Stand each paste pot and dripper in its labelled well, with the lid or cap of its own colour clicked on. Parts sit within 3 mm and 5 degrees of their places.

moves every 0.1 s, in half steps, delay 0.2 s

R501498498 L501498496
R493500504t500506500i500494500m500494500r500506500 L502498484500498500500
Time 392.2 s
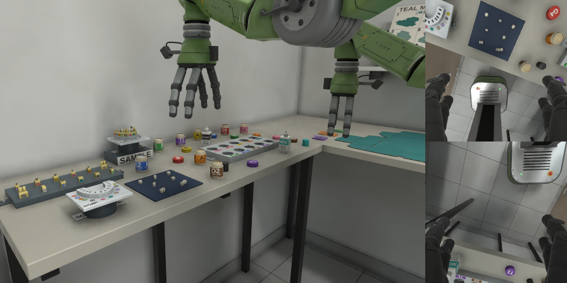C515 R588543451500600500459500409126t518426647i518574647m482574647r482426647e623505387 L490525417500600500541500591126t518574647i518426647m482426647r482574647e536483358

R482500514t500512500i500489500m500489500r500511500 L501498465500496500500
R463502530t500511500i500489500m500489500r500511500 L500500438500492500500
R445504545t500509499i500490499m500490499r500510499 L501498411500488500500
R433504557t500506500i500489500m500489500r500511500 L501500395500486500500
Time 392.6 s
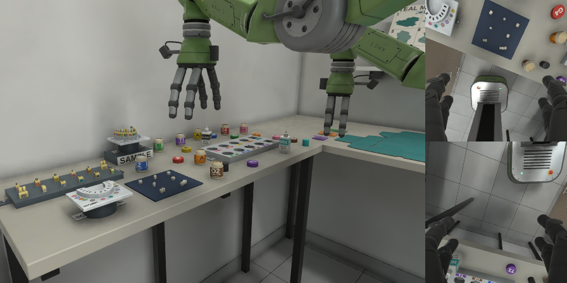C515 R585543453500600500458500409114t518435647i518565647m482565647r482435647e622505389 L490525413500600500539500592126t518574647i518426647m482426647r482574647e537485356

R428502560t500505500i500489500m500489500r500511500 L500500390500486500500
R428502562t500505500i500488500m500488500r500512500 L500500388499486498500
R428504562t500507500i500489500m500489500r500511500 L500498388499484498500
R427504564t500508500i500489500m500489500r500511500 L501500386498484499500
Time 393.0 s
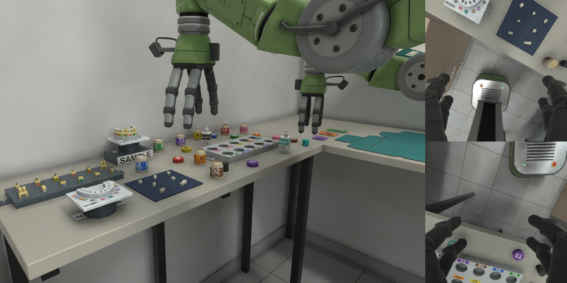C515 R570545466501600499459499409093t518443647i518552647m482552647r482448647e613506404 L490525391499600501530499595126t518574647i518426647m482426647r482574647e541491342

R427504564t500508500i500488500m500488500r500512500 L501500386498486499500
R427504564t500508500i500488500m500488500r500512500e467496537 L500500388496486499500e535474437
R426504561t500509500i500488500m500488500r500512500 L500500388496484499500e536468441
R428502562t500509500i500488500m500488500r500512500 L500500388498484499500e535476447
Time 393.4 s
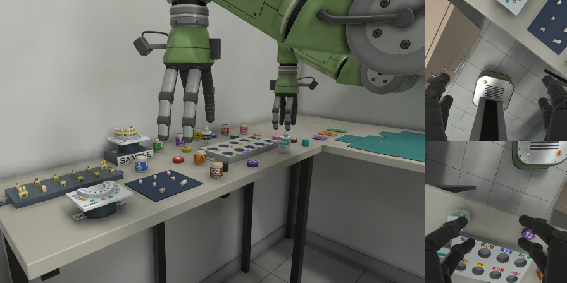C515 R555546480501600499459499409070t518453647i518539647m482539647r482461647e600504419 L490525367499600501519499598126t518574647i518426647m482426647r482574647e548491326

R430504560t500511500i500495500m500495500r500505500 L500502388499486498500e531488452
R442502549t500512500i500495500m500495500r500505500 L500502388499486498500
R458500534t500512500 L500500388498484499500
R478498519t500506499i500487497m500487497r500513497 L500498388498484499500
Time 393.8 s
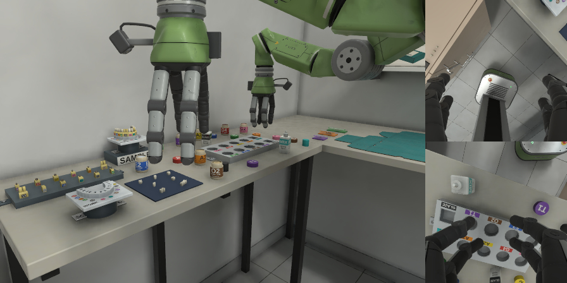C515 R539548494501600499459499409046t518465647i518527647m482527647r482473647e588498433 L490525343500600501508499600126t518574647i518426647m482426647r482574647e556487314

R494498507t500502500i500499500m500499500r500501500 L503500387498486499500
Rt500502500e503476497 L503500387498486499500
L502502391498486499500
L499502409498488499500
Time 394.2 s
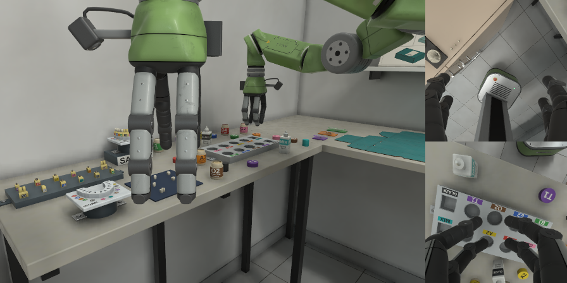C515 R535548498500600499459500409032t518473646i518521646m482521646r482479646e583494438 L490525320500600501496499600126t518574647i518426647m482426647r482574647e562486307

L499500434498490499500
R501500498 L500500461498494499500
L501500482
hold
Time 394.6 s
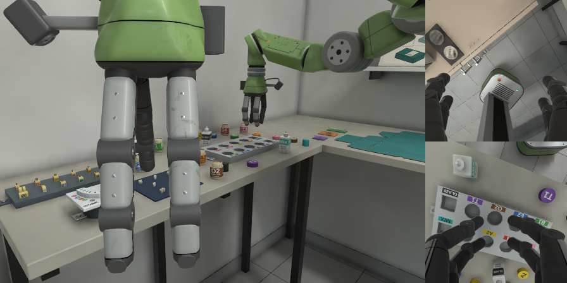C515 R535548498500600500459500409033t518475647i518525647m482525647r482475647e583493438 L489525303501600501488499599126t518574647i518426647m482426647r482574647e563485303

hold
hold
hold
hold
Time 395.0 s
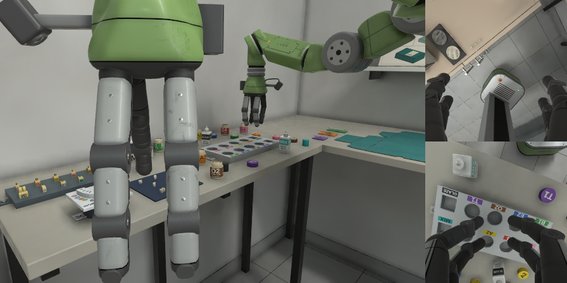C515 R535548498500600500459500409033t518475647i518525647m482525647r482475647e583493438 L489525302501600500488500599126t518574647i518426647m482426647r482574647e563485303

R503498497
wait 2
L503498497
B502500499
B508499495
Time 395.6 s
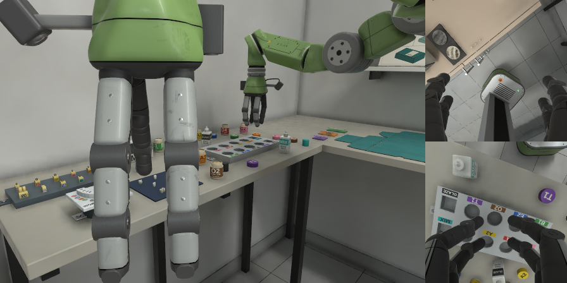C515 R535548497500600500459500409033t518475647i518525647m482525647r482475647e583494438 L489525302501600500488500599126t518574647i518426647m482426647r482574647e563485303

B515497491
B523496486
Re503488497 B530495482
Re501482498 Le500502500 B536494478
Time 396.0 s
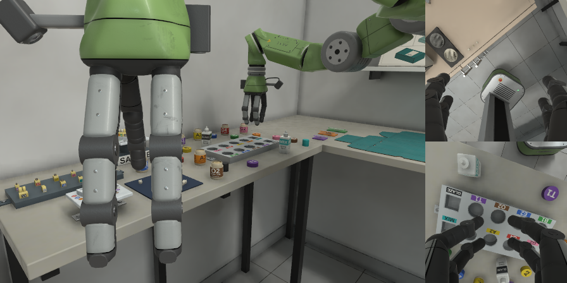C515 R535547501500600500457500410033t518475647i518525647m482525647r482475647e582493440 L486525306500600500490500599126t518574647i518426647m482426647r482574647e560485305

R498502501 B541492475
B546491472
B550491469
B552490468
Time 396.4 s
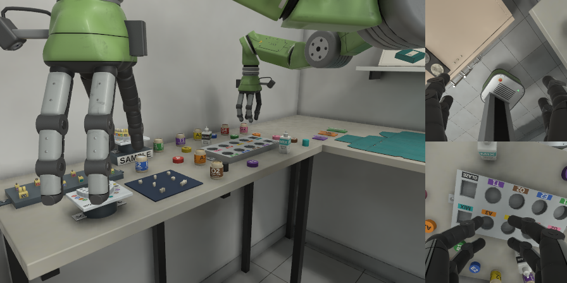C515 R532548516500600500451500413033t518475647i518525647m482525647r482475647e576491451 L469525325501600500497500600126t518574647i518426647m482426647r482574647e545485318

B553490467
B553490467
B554490467
B552490469
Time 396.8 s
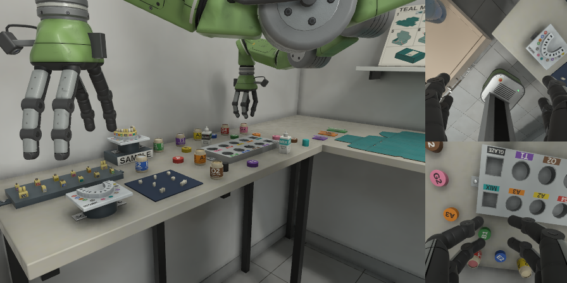C515 R531548538500600500442500418033t518475647i518525647m482525647r482475647e569491468 L450525354501600500506500600126t518574647i518426647m482426647r482574647e525485338

B549491470
B545491472
B540493475
B534494479
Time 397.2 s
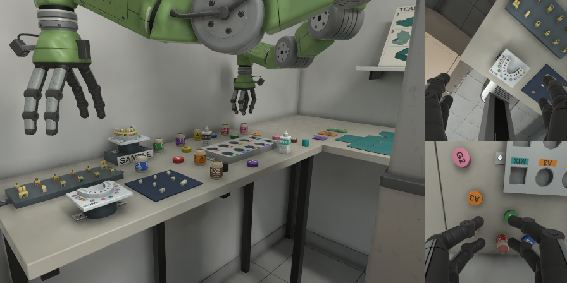C515 R532548559500600500435500424033t518475647i518525647m482525647r482475647e563491485 L434525383501600500516500599126t518574647i518426647m482426647r482574647e507485361

B528495483
B521496487
B514498491
hold
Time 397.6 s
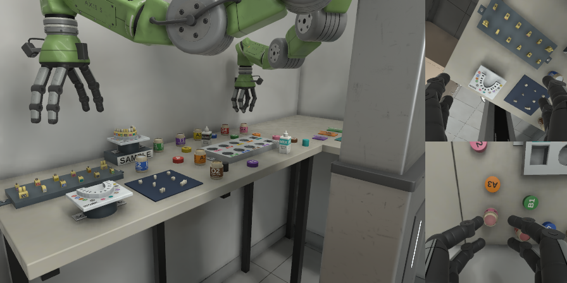C515 R534548572500600500430500428033t518475647i518525647m482525647r482475647e560492497 L425525402501600500522500598126t518574647i518426647m482426647r482574647e496485377

hold
hold
hold
hold
